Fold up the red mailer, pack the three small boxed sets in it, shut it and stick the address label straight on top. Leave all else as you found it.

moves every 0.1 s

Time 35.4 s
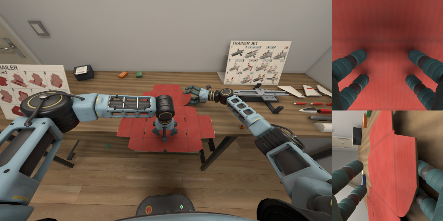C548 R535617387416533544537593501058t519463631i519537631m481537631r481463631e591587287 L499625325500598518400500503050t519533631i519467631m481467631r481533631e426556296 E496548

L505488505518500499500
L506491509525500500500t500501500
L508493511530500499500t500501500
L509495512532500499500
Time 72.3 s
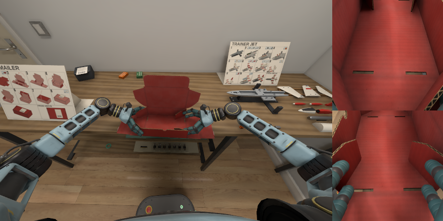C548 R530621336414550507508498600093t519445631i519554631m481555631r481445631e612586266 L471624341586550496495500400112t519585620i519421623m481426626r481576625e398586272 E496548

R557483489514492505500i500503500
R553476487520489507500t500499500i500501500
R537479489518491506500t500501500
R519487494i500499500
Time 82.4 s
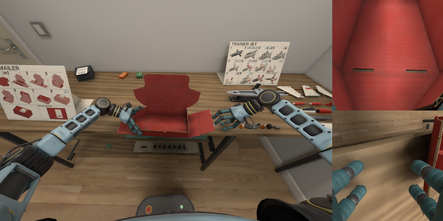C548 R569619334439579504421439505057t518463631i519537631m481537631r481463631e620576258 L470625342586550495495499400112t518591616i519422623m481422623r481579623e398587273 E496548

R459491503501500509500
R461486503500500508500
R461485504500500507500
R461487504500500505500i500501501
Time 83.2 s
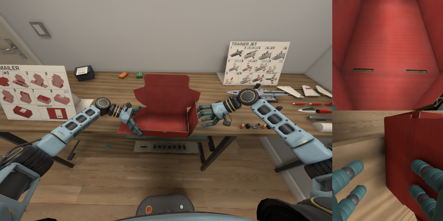C548 R543614336430571505429430505057t518463631i519536631m481537631r481463631e613584266 L470625342586550495495499400112t518591616i519422623m481422623r481579623e398587273 E496548

R472502503500500498500
R477502502500500492500
R479503501499500484500
R480507501499500478500i500505500
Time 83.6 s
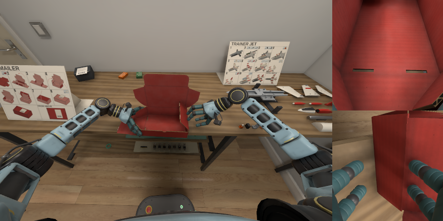C548 R535614337435576504425434505054t518463631i519533631m481535631r481463631e609586271 L470625342586550495495499400112t518591616i519422623m481422623r481579623e397587273 E496548

R484509501499501477500m500503500
R489511502499501479500i500506501
R492513502499501482500
R489515502498500481500m500500501
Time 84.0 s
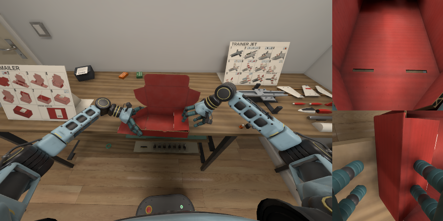C548 R531616337454589504412453506061t518463631i519540631m481539630r481463631e604586279 L470625342587550495495499400112t518590617i519422623m481422623r481579623e398587273 E496548

R484516502498500478500i500499500m500498501
R484513502498500479500i500497500
R489508501499500485500i500496500m500495501
Ri500496500
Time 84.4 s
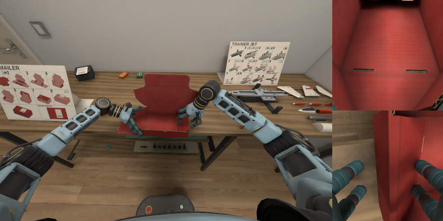C548 R527620337473596502404473507061t518463631i519540631m481540631r481463631e596586286 L471625342587550495495499400112t518590617i519422623m481422623r481579623e399587273 E496548

Ri500496500m500495500
hold
Ri500497500m500496500
Ri500497500
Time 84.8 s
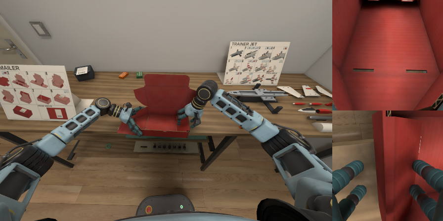C548 R527621337476597502403476507059t518463631i519538631m481537631r481463631e595586287 L471625342587550495495499400112t518590617i519422623m481422623r481579623e398587273 E496548

Rt500506500i500499500m500498500r500506500
R499502501500500498500t500512500i500500499m500500499r500512500
R498503501499500495500t500512500i500501500r500512500
R497503501499500494500t500512500r500512500
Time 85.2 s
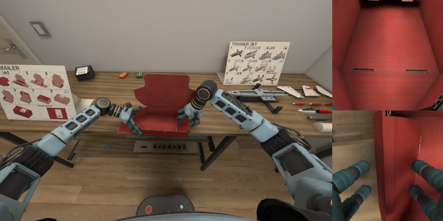C548 R527621337477597502403477507049t518473631i519538631m481538631r481471631e595585287 L471625342587550495495499400112t518590617i519422623m481422623r481579623e398587273 E496548

R497503501499500493500t500512500r500512500
R497503501500500493500t500512500m500499501r500512500
R497503501500500493500t500505500r500512500
R495504501500500493500t500505497i500488499m500488499r500507497
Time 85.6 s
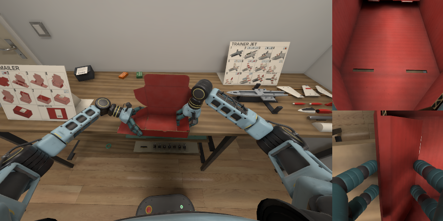C548 R526621337485599501401485507041t518482632i519539631m481539631r481482632e592585290 L470625342587550495495499400112t518590617i519422623m481422623r481579623e398587273 E496548

R494504501499500493500t500505497i500486499m500486499
R494504501499500494500t500506497i500486498m500486498r500507495
R495503501499500495500t500507497i500492499r500510496
R496503501500500496500t500509497m500493499r500512496
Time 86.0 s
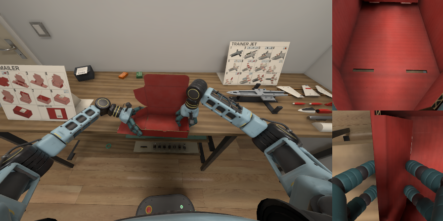C548 R526622337493600500401493507031t518482630i519528630m481529630r481482630e589584292 L470625342587550495495499400112t518590617i519422623m481422623r481579623e398587273 E496548

R497503500500500497500t500509497i500496499m500494499r500512496
R497503500t500509497i500495499m500493499r500513495
R498502500500500501500t500509497i500494499m500492499r500513495
R498502501500500503500t500509497i500493499m500491498r500514495
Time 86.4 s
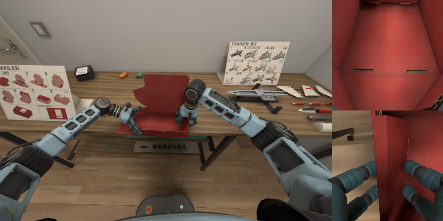C548 R527623337495600500400495507025t518485629i519526630m481526630r481485629e588584292 L470625342587550495495499400112t518590617i519422623m481422623r481579623e398587273 E496548

R498502501500500504500t500510497i500493499m500491498r500514495
R498502500500500505500t500514496i500489497m500487496r500518493
R498502500501500506500t500514496i500488497m500486496r500519493
R498502500501500506500t500514495i500487496m500485495r500519492
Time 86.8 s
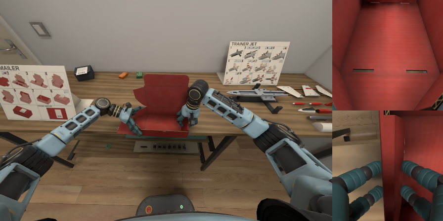C548 R527623337491600501401491507019t518488629i519523630m481524630r481489628e590585291 L470625342587550495495500400112t518590617i519422623m481422623r481579623e398587273 E496548

R498502500501500506500t500514494i500486495m500483494r500519491
R498502500500500506500t500514494i500485495m500482494r500519491
R498502500500500506500i500483494m500481493r500520490
R498502500500500506500t500514494i500482494m500480492r500520490
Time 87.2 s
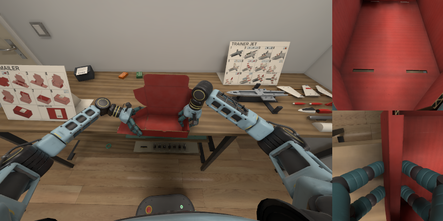C548 R528623337485599501401485507014t518491628i519521629m481522629r481492628e593585289 L470625342587550495495500400112t518590617i519422623m481422623r481579623e398587273 E496548

R497501500501500506500
Rt500513494i500484494m500482492r500520489
Rt500516493i500484493m500481492r500522488
R495500501i500483493m500480491r500523488
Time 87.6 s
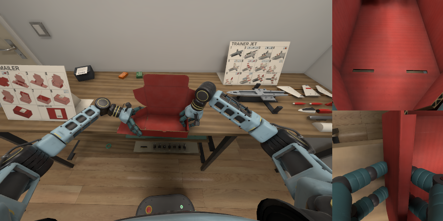C548 R529623337481598502402480507004t518494627i519515628m481515627r481495627e595586287 L470625341586550495495500400112t518590617i519422623m481423623r481579622e398587273 E496548

Rt500516492i500482492m500479490r500523487
Rt500517491i500480490m500478488r500524485
Rm500476488r500525484
R494501500500500498500t500518490i500478488m500475486r500526483
R493501500499500493500
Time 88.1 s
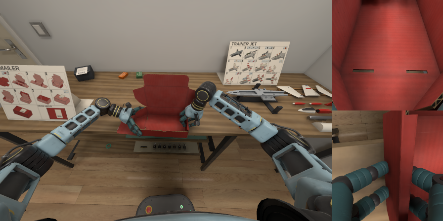C548 R529623337481598502402481507004t518495628i519515628m481516628r481496628e594586287 L470625342586550495495500400112t518590617i519422623m481423623r481579622e398587273 E496548

R493502501499500488500t500519489i500476487m500473485r500527481
R492503501499500485500i500475486m500472484r500528480
R492504501499499485500t500520488i500474485m500471483r500529479
R492505500499500486500e481493515
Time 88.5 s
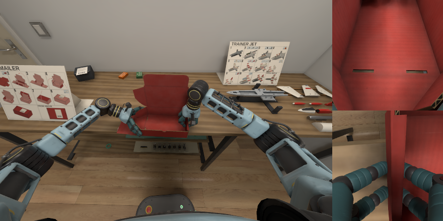C548 R529623337496600501400496507003t518495628i519514627m481515628r481496628e589584292 L470625342586550495495500400112t518590617i519422623m481422623r481579622e398587273 E496548

R492506500499500487500t500522486i500471483m500470482r500532475e483489515
R492507500499500487500t500523485i500470482m500469481r500533473e484485516
R493509500498500487500e484485515
R493510500498500487500t500525484i500469481m500468480r500535471e483488513
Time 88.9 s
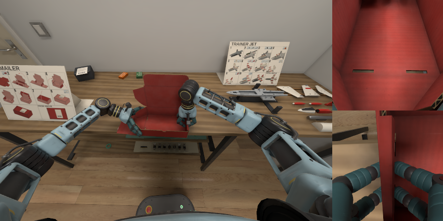C548 R528623338510600500401510507003t518494628i519513627m481513627r481495628e584579297 L470625342586550495495499400112t518590617i519422623m481422623r481579622e398587273 E496548

R493510500498500489500t500526483i500469480m500468479r500536469e484491510
R494510500499500492500e488494507
R495511500499499495500t500527481i500469479m500468479r500537467e492495505
R495511500499499497500e495495504
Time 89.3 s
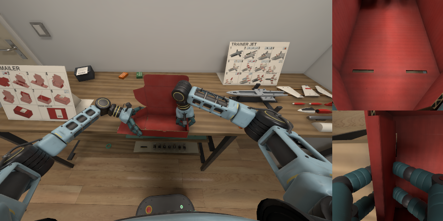C547 R528624338522598499403522507002t518493629i519511626m481512626r481494629e581576300 L470625342587550495495499400112t518590617i519421623m481422623r481579623e398587274 E496548

R495511500499500498500e496497503
hold
hold
hold
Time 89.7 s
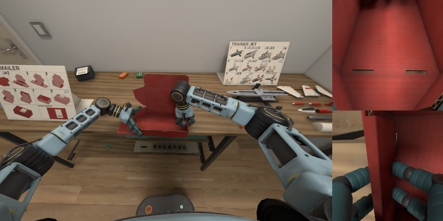C547 R528623338524597499403524508002t518493629i519511626m481512626r481493629e580574301 L470625342586550495494499400112t518590617i519421623m481422623r481579623e398587274 E496548

R496510500499499502500t500522486i500476486m500475486r500531477
R497509500499499504500t500508496i500492496m500491496r500512494
R497509500500500505500t500499500i500501500m500501500r500499500
R498508500500500506500t500498500i500502500m500502500r500499500
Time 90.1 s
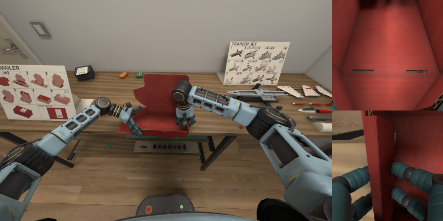C548 R528624337520598499402520507005t518490630i519511625m481512625r481490630e582574300 L470625342587550495494499400112t518590617i519421623m481422623r481579623e398587273 E496548

R498506500500500506500
R499502500500500506500
R499500500500500506500t500502499
R499500501500500506500
